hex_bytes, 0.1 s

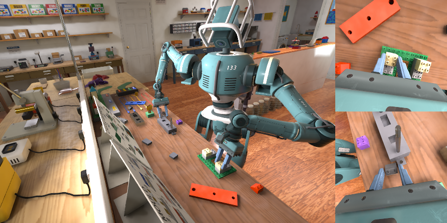R -61 561 1062, 17 79 -59, -95 -1 -30, 39. L 194 535 551, -29 95 -13, -43 -1 90, 30. Base. Camera 583, -3 45 89, 100 6 0

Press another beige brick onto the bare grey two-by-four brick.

800800800800800800A44800800800800800800FF2800800800
